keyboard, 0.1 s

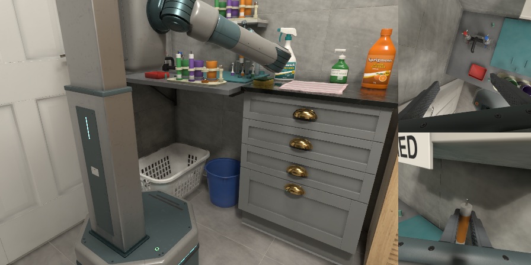R 263 42 1653, 5 18 98, 100 0 -5, 25. L -228 -241 1575, -21 95 24, 95 25 -16, 128. Base. Camera 1093, 0 35 94, 100 1 0

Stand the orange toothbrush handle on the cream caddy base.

R> a8 r7 s12 q3 x5
